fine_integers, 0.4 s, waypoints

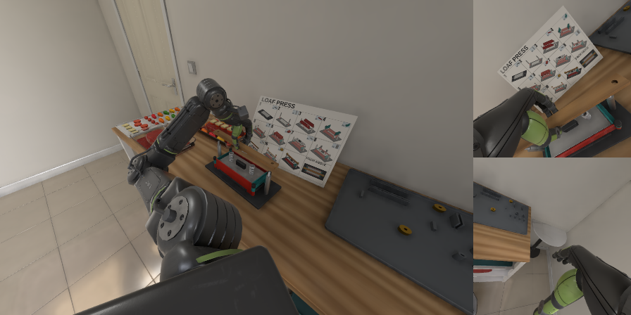R 278 -282 367, 0 -1 -100, 100 0 0, 96, tips 15 -12 123, 21 106 124, 4 106 125, -13 107 122, -28 104 102. L 225 551 182, 0 0 -100, -91 -42 0, 23, tips 15 -27 125, 23 -65 126, 6 -65 125, -10 -42 56, -22 -42 51. Base. Head 71 37. Camera 45 89 498, 26 75 -61, 94 -33 0
27768,-28230,36667,22175,22180,-44,9600,1497,-1205,12306,2111,10565,12424,396,10633,12532,-1253,10669,12162,-2814,10436,10223,22514,55060,18161,-26451,16914,28,2269,1507,-2712,12463,2333,-6463,12598,604,-6499,12520,-1049,-4250,5591,-2217,-4170,5068,0,0,0,12372,6494

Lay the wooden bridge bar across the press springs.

27920,-28612,36529,22215,22210,-17,9600,1492,-1200,12307,2112,10562,12425,393,10631,12533,-1256,10666,12164,-2816,10434,10224,22641,54742,18321,-26431,16901,88,803,1709,-4613,11897,2242,-5407,12291,616,-5681,12252,-1070,-4273,5575,-2168,-4176,5097,-819,1431,-19,12364,6495
